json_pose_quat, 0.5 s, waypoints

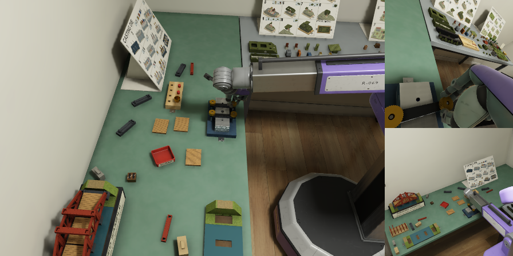R 638 -143 77, 1 0 -100, -68 -73 0, 16, tips 10 31 121, 25 60 122, 6 64 123, -8 29 64, -17 31 56. Base. Camera 758 807 975, 3 -66 -75, -100 -7 2
{"arm": {"position": [0.638, -0.143, 0.077], "rotation": [0.000, 0.931, -0.365, 0.005], "gripper": 0.016, "thumb": [0.010, 0.031, 0.121], "index": [0.025, 0.060, 0.122], "middle": [0.006, 0.064, 0.123], "ring": [-0.008, 0.029, 0.064], "little": [-0.017, 0.031, 0.056]}, "base": [0.000, 0.000, 0.000]}

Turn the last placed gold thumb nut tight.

{"arm": {"position": [0.636, -0.142, 0.077], "rotation": [0.001, 0.850, -0.526, 0.000], "gripper": 0.003, "thumb": [0.022, 0.043, 0.117], "index": [0.022, 0.054, 0.121], "middle": [0.006, 0.057, 0.120], "ring": [-0.009, 0.029, 0.062], "little": [-0.017, 0.031, 0.057]}}
